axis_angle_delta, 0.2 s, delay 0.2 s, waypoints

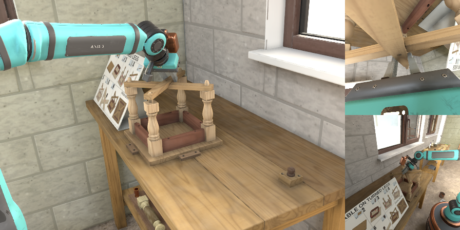R 595 361 230, 38 54 -76, -82 57 -1, 27. Base. Camera 333 -767 570, 21 90 -39, 97 -25 -7

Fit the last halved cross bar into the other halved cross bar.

position: -0.1 -0.1 -1.6; rotation: -0.56 0.79 0.24 1.5; gripper: 1.6
base: 0.0 0.0 0.0
